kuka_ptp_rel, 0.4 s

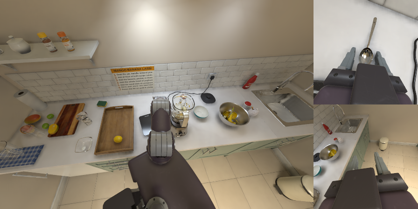R joints 27 -7 34 120 -46 -34 27, 490 -307 1384, 88 0 -47, 0 -100 0, 51. L joints 62 80 38 40 30 -24 -15, 289 705 934, 14 68 -72, 98 -19 1, 60. Torso joints 989. Base. Head 62 52. Camera -23 69 1858, 29 55 -79, 88 -47 0

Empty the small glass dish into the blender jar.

L: PTP_REL {A1 0.13, A2 -12.75, A3 3.32, A4 9.55, A5 4.62, A6 -0.92, A7 -1.88}
L: GRIP(72.3)
